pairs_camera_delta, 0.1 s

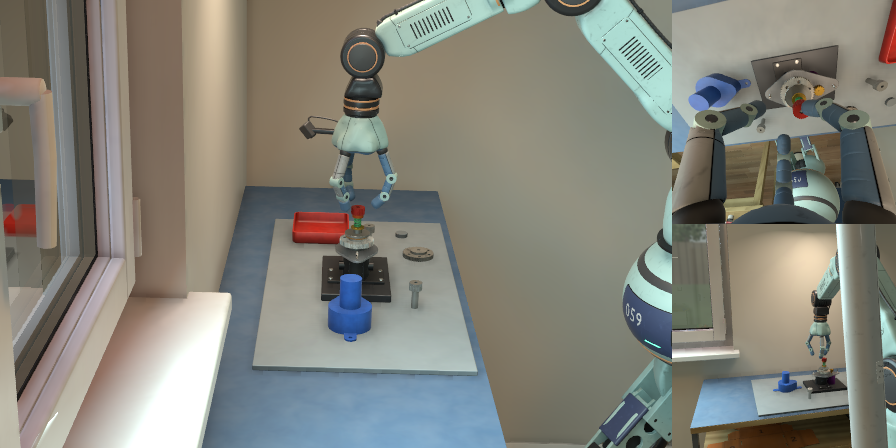R 37 -43 1914, -3 94 34, 63 -25 73, 47, tips 0 -32 147, 28 15 147, -27 16 146. Base. Camera 781, 3 -94 -34

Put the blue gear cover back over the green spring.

position x=-2 y=+12 z=-18 rotation rx=+0.8 ry=-25.9 rz=-9.3 grip=+1 thumb thumb_x=+0 thumb_y=+0 thumb_z=+0 index index_x=+0 index_y=+0 index_z=+0 middle middle_x=+0 middle_y=+0 middle_z=+1 | base forward=+0 left=+0 turn_left=+0.0
